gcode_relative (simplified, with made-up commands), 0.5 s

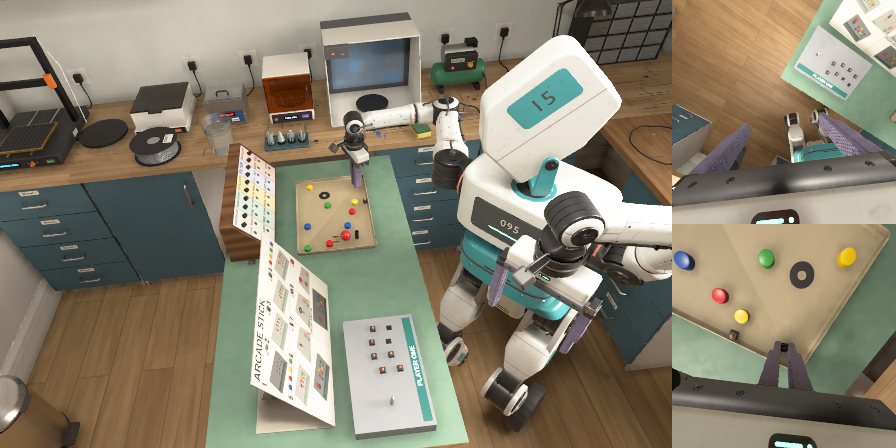R 31 -634 844, 0 0 -100, -34 -94 0, 13. L 404 176 1224, 0 0 -100, 0 -100 0, 128. Base. Camera 924 288 1951, -45 -53 -72, -71 70 -7

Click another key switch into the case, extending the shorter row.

T1 G91 G1 X21.5 Y21.7 Z42.2 A-0.2 B-0.1 C3.1 S0.0
